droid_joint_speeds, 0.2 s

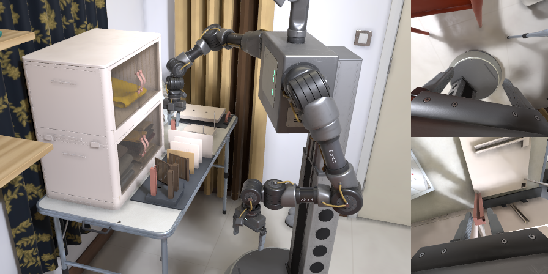R joints 87 60 -124 81 -48 9 45, 485 -517 136, 5 12 -99, -93 37 0, 33. L joints -29 9 -17 118 2 -87 58, 209 211 -10, 0 -1 -100, 65 -76 1, 110. Torso joints 800. Base. Camera 460 1413 1006, -6 -90 -44, -100 6 2

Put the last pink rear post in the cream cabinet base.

[0.40, 0.19, 0.10, 0.34, -0.45, -0.04, 0.07, 0.70, 0.00, 0.00, 0.00, 0.00, 0.00, 0.00, 0.00, 0.00, 0.000, 0.000, 0.000, 0.00]
